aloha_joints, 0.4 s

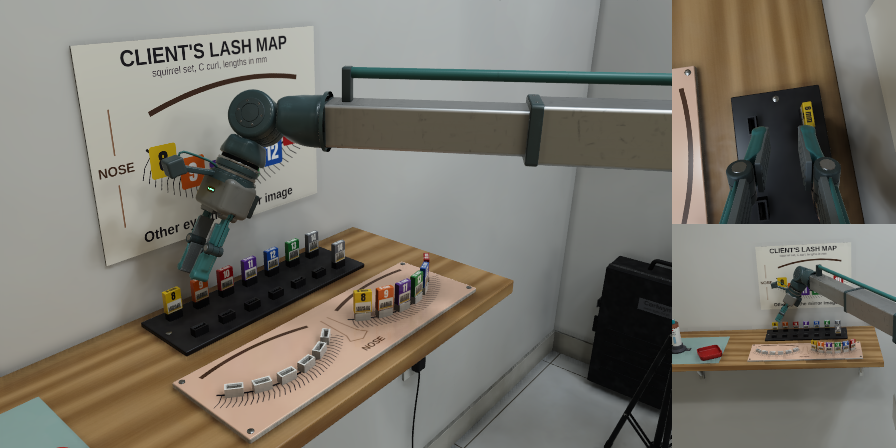R joints -31 90 261 247 26 -71 123, 897 612 84, 6 53 -85, 99 -11 0, 23. Torso joints 655. Camera 215 1049 461, 63 -68 -37, -73 -68 -1
[-0.534, 1.572, 0.261, 0.247, 0.462, -1.247, 2.139, 0.24, 0.655]

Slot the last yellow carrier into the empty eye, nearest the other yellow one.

[-0.532, 1.560, 0.285, 0.270, 0.500, -1.288, 2.028, 0.24, 0.655]
